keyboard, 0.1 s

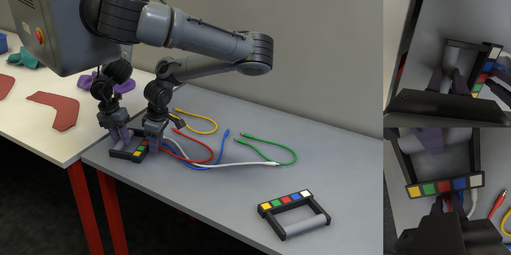R -150 767 1044, -13 99 5, 33 0 94, 25. L -268 769 1086, 19 98 -7, 93 -21 -32, 27. Base. Camera 1589, -2 55 83, 100 4 0

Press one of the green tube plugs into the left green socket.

R> d1 r4 L> x27
